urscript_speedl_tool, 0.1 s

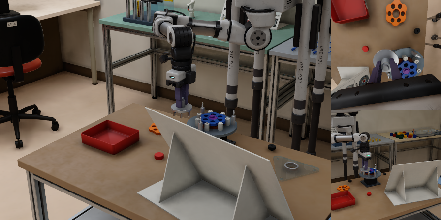R 45 641 1524, 0 100 0, 56 -1 83, 23. Base. Camera 1591, -1 40 92, 100 1 0

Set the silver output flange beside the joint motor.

speedl(in_tool([0.104, -0.083, 0.187, 0.00, 0.00, 0.00]), a=5)
rq_move(255)
set_base([0.000, 0.000, 0.00])
